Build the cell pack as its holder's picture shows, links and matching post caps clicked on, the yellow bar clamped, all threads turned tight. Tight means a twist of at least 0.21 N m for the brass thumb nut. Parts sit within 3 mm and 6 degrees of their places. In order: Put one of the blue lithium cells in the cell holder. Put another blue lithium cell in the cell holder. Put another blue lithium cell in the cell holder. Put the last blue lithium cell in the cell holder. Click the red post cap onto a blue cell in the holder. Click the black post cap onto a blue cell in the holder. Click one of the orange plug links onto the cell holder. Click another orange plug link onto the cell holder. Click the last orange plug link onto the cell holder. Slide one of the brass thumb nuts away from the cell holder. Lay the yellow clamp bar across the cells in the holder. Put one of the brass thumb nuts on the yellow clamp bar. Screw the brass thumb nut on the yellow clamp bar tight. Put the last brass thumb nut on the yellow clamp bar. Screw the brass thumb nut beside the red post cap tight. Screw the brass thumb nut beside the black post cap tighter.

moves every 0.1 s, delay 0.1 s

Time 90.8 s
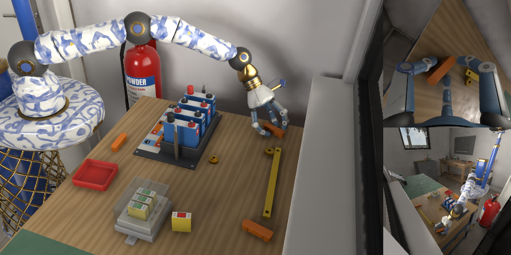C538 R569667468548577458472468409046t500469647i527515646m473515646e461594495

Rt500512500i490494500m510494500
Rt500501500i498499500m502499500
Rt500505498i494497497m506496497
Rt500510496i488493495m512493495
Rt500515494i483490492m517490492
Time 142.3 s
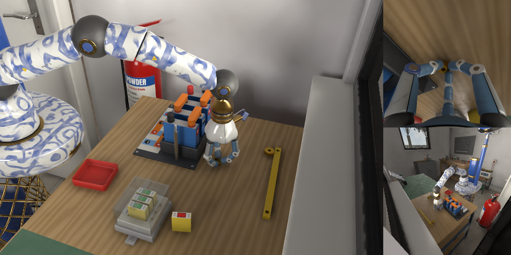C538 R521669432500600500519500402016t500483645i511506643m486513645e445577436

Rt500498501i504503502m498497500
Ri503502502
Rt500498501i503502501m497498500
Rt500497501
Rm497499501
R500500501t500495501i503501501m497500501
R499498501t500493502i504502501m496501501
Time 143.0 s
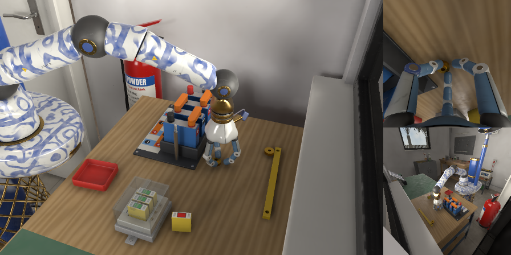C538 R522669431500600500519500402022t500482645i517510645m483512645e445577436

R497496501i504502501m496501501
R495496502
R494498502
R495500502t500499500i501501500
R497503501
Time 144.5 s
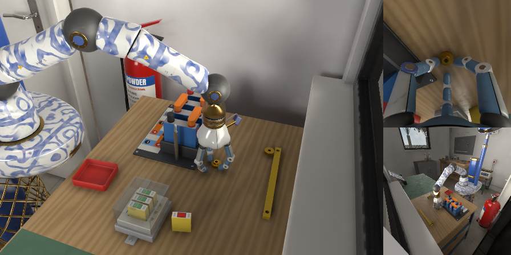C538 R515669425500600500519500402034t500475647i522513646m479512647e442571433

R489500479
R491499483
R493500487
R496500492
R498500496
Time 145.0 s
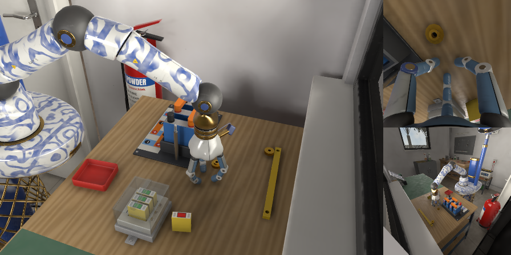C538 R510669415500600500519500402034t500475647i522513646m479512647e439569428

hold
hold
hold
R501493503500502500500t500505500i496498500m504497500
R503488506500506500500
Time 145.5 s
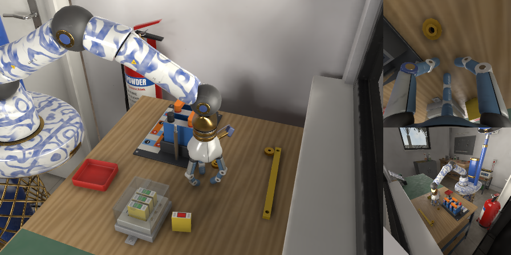C538 R510669414500600500518500402034t500475647i522513646m479512647e439568427

R509486515500512500500t500505500i496498500m504497500
R515488524500519500500t500505500i496497500m505498500
R519493532500526500500t500505500i496497500m504498500
R521498536500530500500t500502499i498499499m503499499
R521502535500529500500t500506497i493496496m508495496
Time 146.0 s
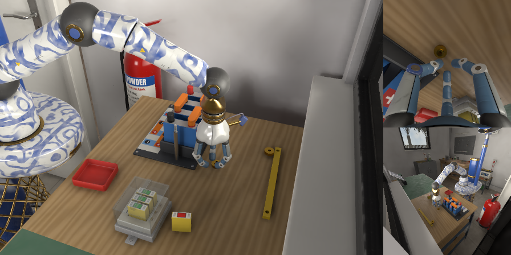C538 R517664426500600500485500401018t500483647i516509647m485509647e441569435

R519505531501525500500t500501500i499499500m501499500
R512511521501516500500t500500501
R505514510500508500500m497502502e505511502
R500511501500504499500
R497506494
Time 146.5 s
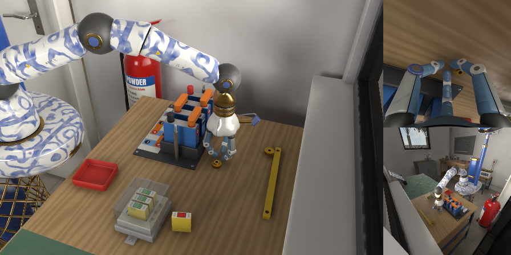C538 R523668437500600500454500411015t500484647i514508646m487508646e447578443

R494502488
R491500483
R489500479
R487500477
R487500477i499501500
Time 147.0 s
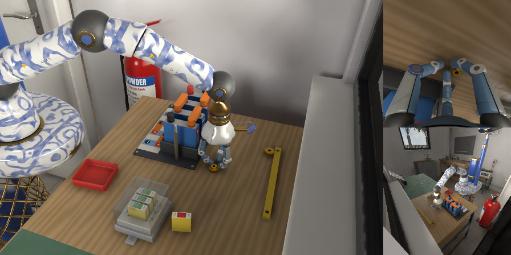C538 R519670429501600500454500411016t500484647i514507646m486508647e445575439

R488500479
R492499485
R496499491
R498500496
hold
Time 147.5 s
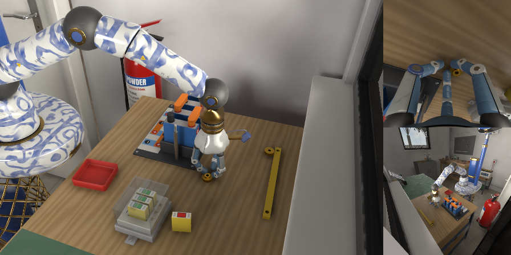C538 R515669421501600500454501411016t500484647i514508646m486508647e442571434

hold
hold
R500498501t500494500i505503500m495503500
R501494502500499500500t500493500i508504500m494504500
R505487503499498499500i506504500
R509482503498495496500i503502500
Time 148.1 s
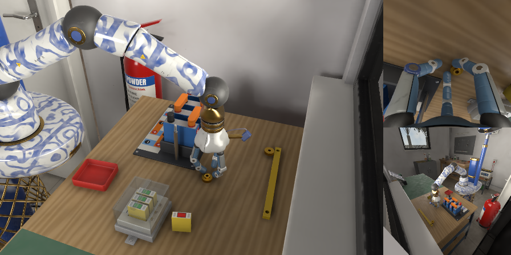C538 R515668421501600500454500411026t500479647i519511646m482510647e442571435

R515478501497491492500
R521478499495486488500
R529483500492482485500
R535489502490479483500
R538493503488478482500
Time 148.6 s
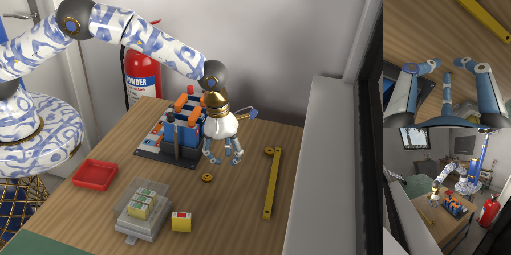C538 R527658422521598493477498403030t500477647i520512646m480512647e439566436

R537495503486478482500
R535498504484479482500
R532500504484481484500
R526502502488486488500
R520503501492491492500
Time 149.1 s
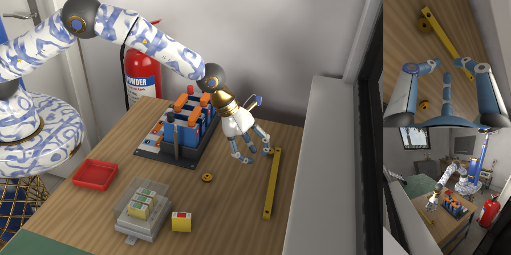C538 R546656424552584485511476404030t500477647i520512646m480512647e441567441

R512504499496496495500
R506503499
hold
hold
hold
R504503498499501498500
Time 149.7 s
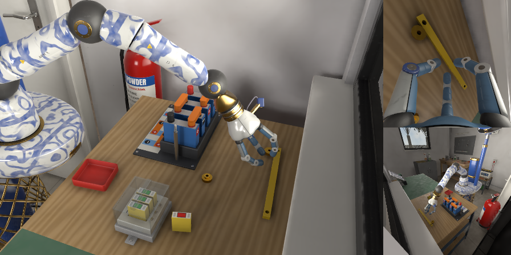C538 R551658424558580483514470406030t500477647i520512646m480512647e443570442

R509507495498501496500
R514511492497501493500
R518514490497501492500
R520512491498501493500
R519510492499501496500
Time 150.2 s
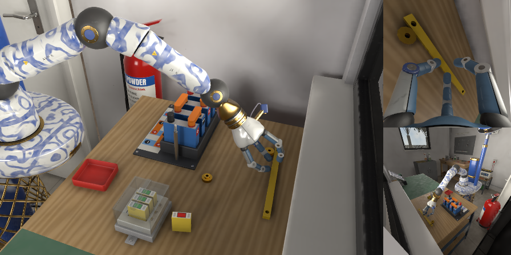C538 R557662421564574480510466407030t500477647i520512646m480512647e446576444

R517507493
R515507494
R512508495
R509508497
R506505498
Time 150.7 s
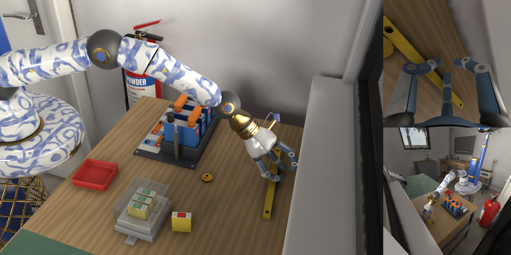C538 R566666418566572479508465407030t500477647i520512646m480512647e451588442

R502504499
hold
Rm499499500
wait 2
R499500500m497498500
R497500501500500501500m497498501
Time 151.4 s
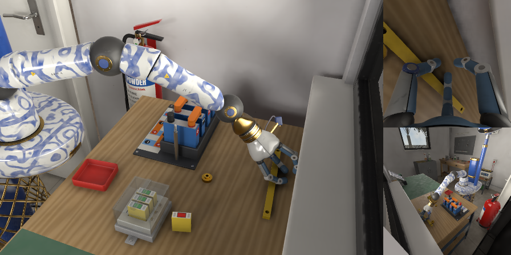C538 R567668417567572479508465407029t500477647i520512646m482513646e451591441

R493500502501500502500m496498501
R489500504502500504500m496498501
R484500506502500506500
R480501507503500507500m496498500
R476501508503501509500m495497501
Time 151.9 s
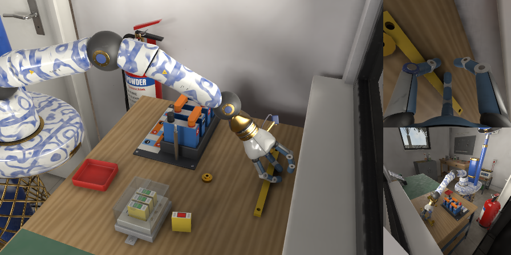C538 R563668419563575480511467406029t500477647i520512646m482512646e450587441

R473502509504501511500m495498501
R472502510504500511500t500497501e492482493
R471503509504500511500m494498501
R471503509504500511500t500496501m494498501
R471503510504500511500t500495501
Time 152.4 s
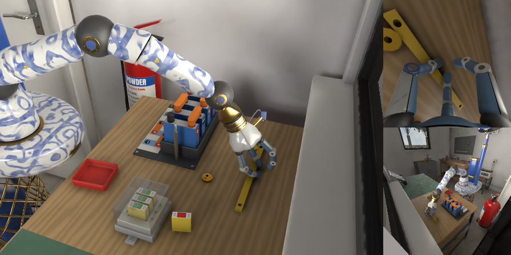C538 R549668423549586484515474405028t500480646i520512646m482511646e446577439

R472503510503500511500m493499501
R475503509503500510500
R479502507503500508500t500496501
R485500505502500507500t500495502
R492494502501498505500t500498501i499499500m498499501
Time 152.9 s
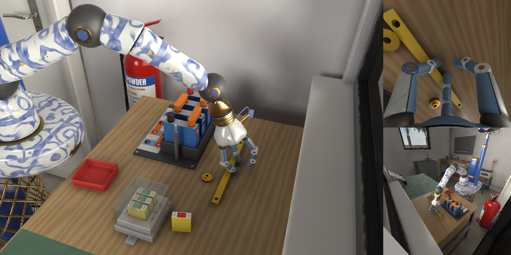C538 R536668427534594489519482403030t500477646i520512646m479511646e443571438

R498488500500496504500t500506498i492495497m509497497
R498485498499489505500t500512495i486492494m517494493
R497487498497481507500t500501500i501501501m502502500
R495491496496473510500
R493495496496468512500
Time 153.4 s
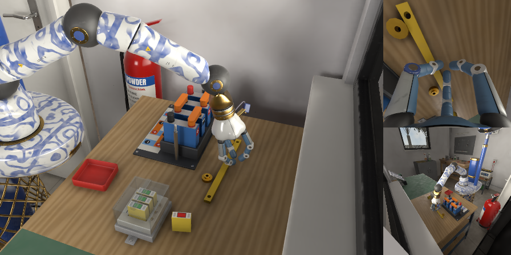C538 R533663427525596492536483408013t500483644i511507643m488507643e442570436

R493498495497466512500i504502501
R493498496498466511500
R493498496500466511500t500499500
R493498496500469510500
R495499497501477507500
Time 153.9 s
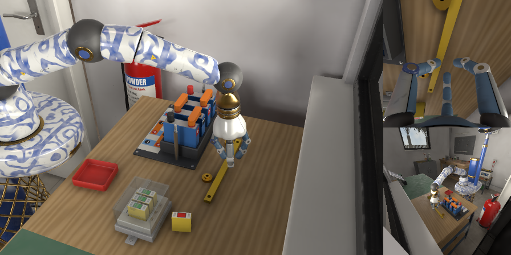C538 R528661425508600498585492447029t500477647i520511647m481511646e445578430

R497499499501484504500
R498500499500492502500
R499500500500498501500
hold
hold
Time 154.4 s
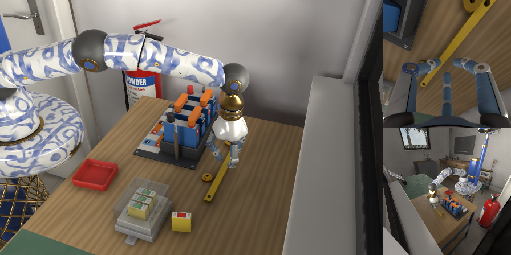C538 R527661424500600500596500470029t500477646i520511647m481511646e447582429

Rm499500500
Rt500492503i508504503m492504503
Rt500473506i523513505m477513505
Rt500460504i540523503m460523503
Rt500455499i541524498m459524498
Rt500468495i531518495m469518495
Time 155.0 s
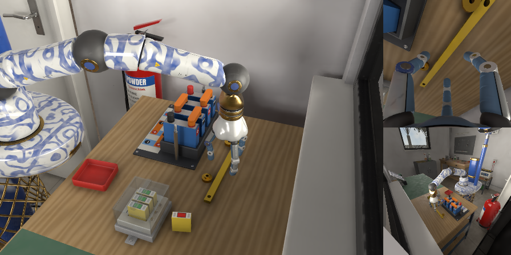C538 R527661424500600500595500470094t500445652i548527652m452527652e447583429

Rt500481495
Rt500490496
Rt500495498
hold
Rt500506500i498499499m502499499
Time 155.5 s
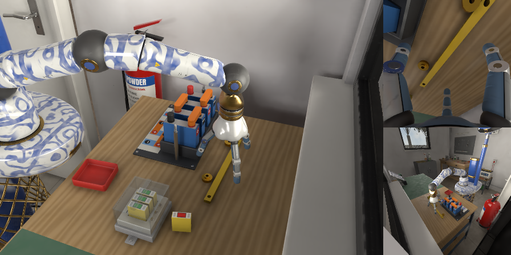C538 R527661424500600500595500470142t500417646i571541647m429540647e447583429

Rt500514501i493496500m507496500
R500500500t500513500i490495499m510495499
R500501500t500510500i490495500m510495500
R500502500500501500500t500506500i491495500m509495500
R500502500t500505500i490494500m510494500
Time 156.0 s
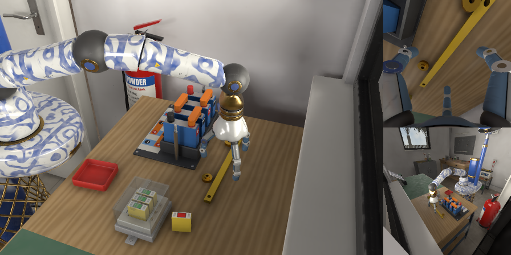C538 R527662424500600500595500470121t500432647i559535647m441535647e447583429

R500502500500501500500t500504500i490494500m510494500
Rt500505500i491494500m510494500
R500502500500501500500t500507500i490494500m510494500
Rt500508500i490494500m510494500
R500502500500501500500t500508500i490494498m510494497
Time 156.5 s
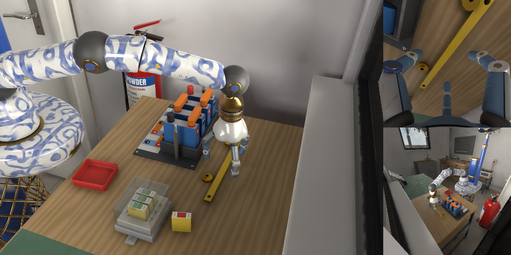C538 R527663424500600500595500468092t500441647i545526647m455526647e447583429

R499501500t500508500i490494493m510494493
R499502500500501500500t500508499i490494489m510494489
R500501500t500508500i490494488m510494489
R500502500500501500500t500511494i496498494m504498494
R500502500t500512490i497498496m503498496
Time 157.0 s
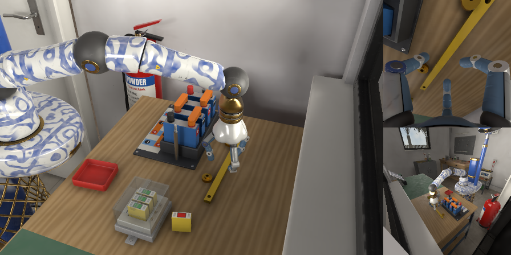C538 R527664425500600500594500467059t500454646i529516635m472516635e447583429

R500502500500501500500t500511488
Rt500509495i497498498m502499498
R500501500500501500500t500504502i493496497m506497497
R500502500t500498502i500501500m500501500
R500502500500501500500t500501496i502501501m499501501
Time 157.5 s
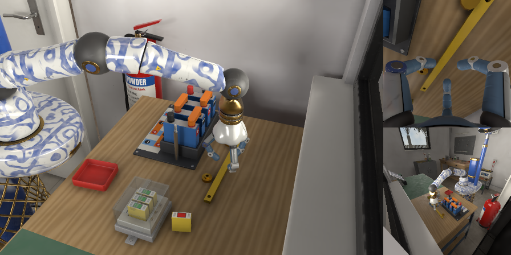C538 R527665425500600500594500465042t500468638i524514631m476514631e447584429

R500502500t500502496i499499499m501499499
R500502500500501500500t500502496i502501501m498500501
hold
R500501500500501500500m498501501
R499502500
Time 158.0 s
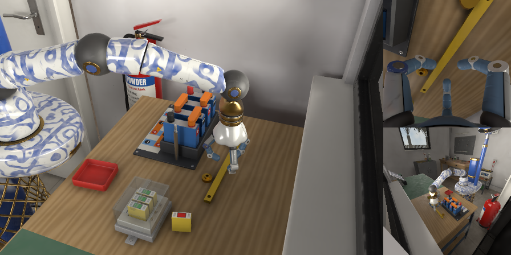C538 R527666425500600500593500464045t500469633i527515633m474515633e447585430

R499502500500501500500
R500502500
R500502500500501500500
R500502500
R500501500500501500500
